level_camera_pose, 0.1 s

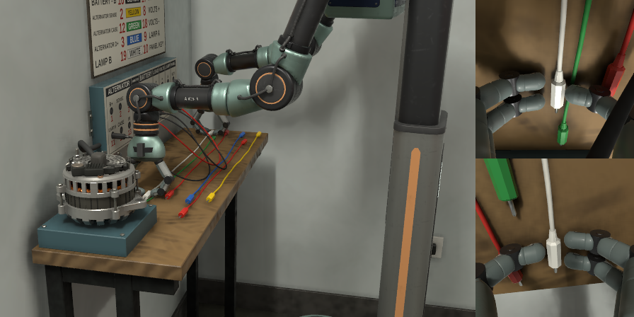R -84 501 1870, 2 99 14, -96 -2 29, 17, tips 0 -18 130, 12 17 130, -12 16 130. L -210 499 1291, 0 99 -15, 98 -3 -22, 18, tips 0 18 129, 12 -17 130, -12 -17 131. Base. Camera 501, 0 30 95, 100 -1 0
R479625717502599514404498529017t500500500i500500500m500500500 L447625573500599485598497478018t500500500i500500500m500500500 B500500500

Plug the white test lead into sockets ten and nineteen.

R479625717502599514404498529009t500504500i500496501m500496501 L447625573500599485598497478010t500496500i500505500m500504500
